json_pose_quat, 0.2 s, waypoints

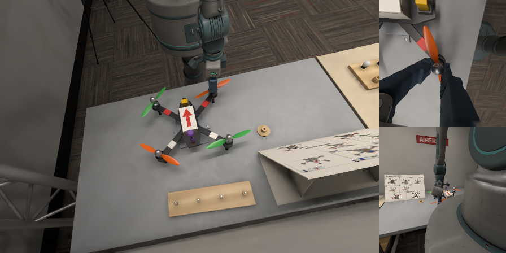R 433 -91 115, -1 0 -100, -86 51 0, 23. Base. Camera 846 -328 684, -45 10 -89, 45 89 -12
{"arm": {"position": [0.433, -0.091, 0.115], "rotation": [0.004, 0.497, -0.868, 0.000], "gripper": 0.023}, "base": [0.000, 0.000, 0.000]}

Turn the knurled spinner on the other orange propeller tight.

{"arm": {"position": [0.438, -0.087, 0.115], "rotation": [-0.003, 0.259, -0.966, -0.001], "gripper": 0.000}}
